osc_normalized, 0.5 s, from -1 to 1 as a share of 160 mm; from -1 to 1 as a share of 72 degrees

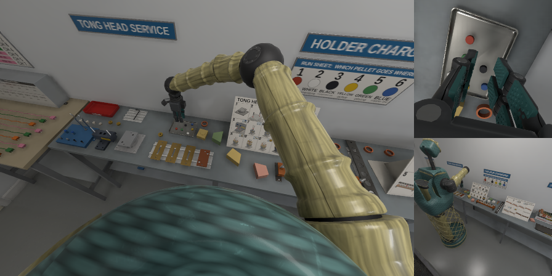R 728 338 935, -2 -1 -100, 100 3 -2, 28. Base. Camera 121 18 1636, 57 14 -81, 23 -97 0

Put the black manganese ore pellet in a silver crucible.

[0.003, 0.010, -0.064, 0.000, -0.003, 0.000, 0.51, 0.000, 0.000, 0.000]
